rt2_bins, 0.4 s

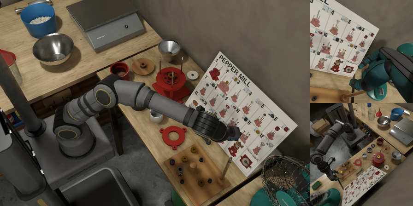R 480 -372 246, 6 15 -99, 90 -43 -1, 18, tips 13 18 104, 13 61 105, 5 37 63. Base. Camera -2 -683 1183, 31 49 -81, 84 -54 0

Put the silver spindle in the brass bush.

0 112 84 130 133 124 122 198 128 128 128 128 128 128 128 128 128 128 128 128
